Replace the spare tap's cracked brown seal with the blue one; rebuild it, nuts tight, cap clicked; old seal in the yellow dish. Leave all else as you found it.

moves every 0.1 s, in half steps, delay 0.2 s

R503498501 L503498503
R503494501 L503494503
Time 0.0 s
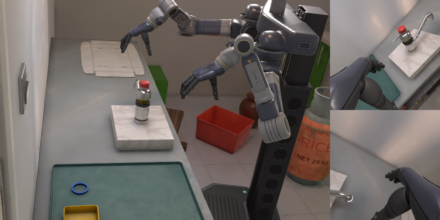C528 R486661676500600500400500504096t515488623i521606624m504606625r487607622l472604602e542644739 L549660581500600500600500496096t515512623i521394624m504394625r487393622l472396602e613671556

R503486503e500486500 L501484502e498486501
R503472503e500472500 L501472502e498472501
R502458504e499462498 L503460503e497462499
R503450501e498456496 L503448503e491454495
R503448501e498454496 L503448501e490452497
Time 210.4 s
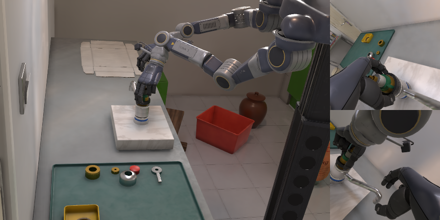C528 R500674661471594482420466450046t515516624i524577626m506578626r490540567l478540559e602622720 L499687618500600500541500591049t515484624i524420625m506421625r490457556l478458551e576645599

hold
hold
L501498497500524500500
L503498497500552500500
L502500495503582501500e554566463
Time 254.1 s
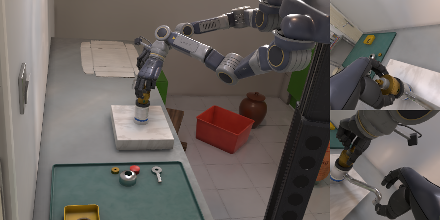C528 R500674661471594482420466450046t515516624i524577626m506578626r490540567l478540559e602622720 L499681618500600500540500591044t515483624i523425625m506424625r490460566l478461559e578641603

L503498497500520500500t502479495i499511498m500510498r500500497l501500497
L503500497500544500500m500509498l500500498
L503500497502576499500r500500497l500500498e552556479
L503500497502602499500r500500497l500500498
L503500497500614500500
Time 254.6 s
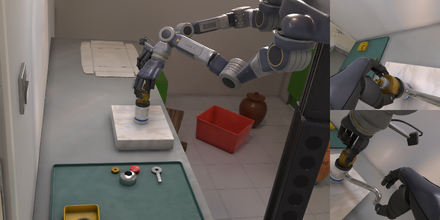C528 R500674661471594482420466450046t515516624i524577626m506578626r490540567l478540559e602622720 L499681618500600500568500574041t516482624i524425625m506425625r491460560l479460555e585649600

L503500497500616500500t500479496r499499498l500499498
L501500497500616500500
L503500497500614500500
L503500497502612499500r500499499l500499499
L503500497501612497500e452496483
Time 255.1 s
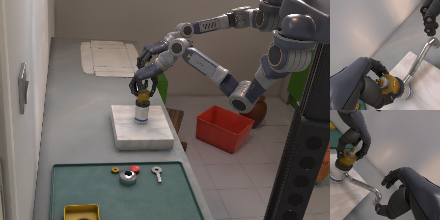C528 R500674660471594482420466450046t515516624i524577626m506578626r490540567l478540559e602622720 L499681618500600499599500487041t516481624i524425625m506425625r490459558l479459552e591661589

L503500497501614497500
L502500499502616499500t499480495i499512498r500499499
L503500497502618499500
L503500497501618497500e402444493
L501500497501604497500
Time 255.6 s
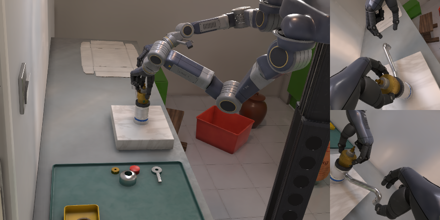C528 R500674661471594482420466450046t515516624i524577626m506578626r490540567l478540559e602622720 L499681618499600499537500407041t515481624i524425625m506425625r490458556l478459551e578660583

L502498495502580499500t501481496i499511498r500499500
L502498495500548500500t500490498i499505499m500504499
Lt501500500i500499500m500499500r500501500
L502498495500488500500t500501500i500498500m500498500r500501500
L503498497500460500500t500503500i500498500m500498500
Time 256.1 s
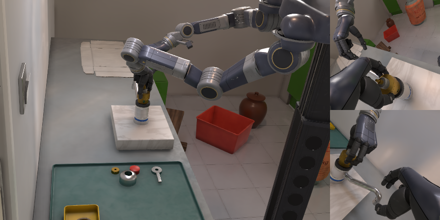C528 R500674661471594482420466450046t515516624i524577626m506578626r490540567l478540559e602622720 L499681618500600500466500406042t515482624i524425625m506425625r490457556l478459551e558648581

L504500498500430500500t500504500i500497500m500497500
L502500499498404501500i500497500m500497500e578550516
L504500498498388501500i500498500
L504498498500384500500t500501500r500500503l500501501
L502498499501384502500r500501504l500502505e580528510
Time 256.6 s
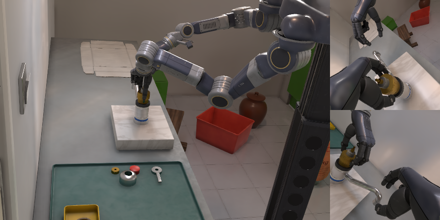C528 R500674660471594482420466450046t515516624i524577626m506578626r490540567l478540559e602622720 L499681617500600499524499403051t515486624i524420625m506420625r490458556l478459551e569656583

L502500499501386502500r500501507l500501504
L502500499498388501500
L502498499498390501500m501500500r500501504l501500502
L501498502498388501500r500500502
L503500501500384500500r500500502l500500502
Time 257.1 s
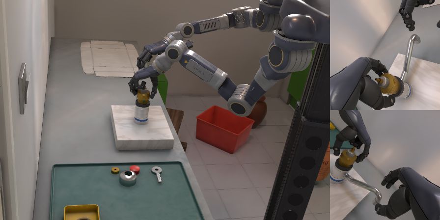C528 R500674661471594482420466450046t515516624i524577626m506578626r490540567l478540559e602622720 L499681617500600500597500475052t515487624i524420625m506419625r490459564l478460556e589663586

L503498501498384501500l500500502
L502498499497384499500
L499496498498394501500t500495500i500505500m500507500l501501502
L499496498498416501500m500510500e443426534
L501496497500444500500t500495500i500505500m500505500
